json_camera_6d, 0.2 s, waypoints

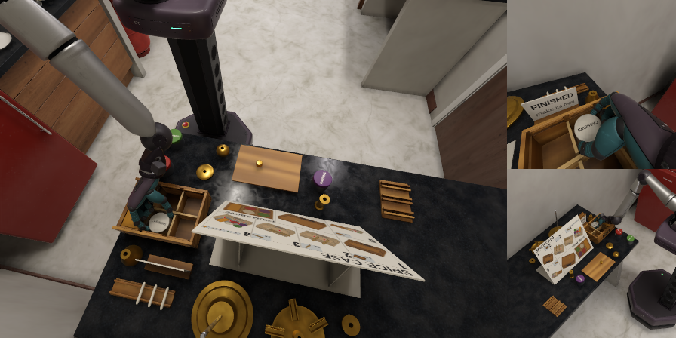R -270 147 638, 31 81 50, -83 49 -27, 37, tips 14 11 124, 15 80 125, 6 45 62, -10 43 56, -22 42 51. Base. Camera 699, 0 -45 -90
{"arm": {"position": [-0.270, 0.147, 0.638], "rotation": [0.458, 0.334, -0.824, -0.833, 0.486, -0.266], "gripper": 0.037, "thumb": [0.014, 0.011, 0.124], "index": [0.015, 0.080, 0.125], "middle": [0.006, 0.045, 0.062], "ring": [-0.010, 0.043, 0.056], "little": [-0.022, 0.042, 0.051]}, "base": [0.000, 0.000, 0.000]}

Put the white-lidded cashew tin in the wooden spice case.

{"arm": {"position": [-0.272, 0.142, 0.636], "rotation": [0.459, 0.333, -0.824, -0.832, 0.486, -0.267], "gripper": 0.037, "thumb": [0.015, 0.011, 0.125], "index": [0.015, 0.081, 0.125], "middle": [0.006, 0.044, 0.063], "ring": [-0.011, 0.043, 0.056], "little": [-0.022, 0.042, 0.051]}, "base": [0.000, 0.000, 0.000]}
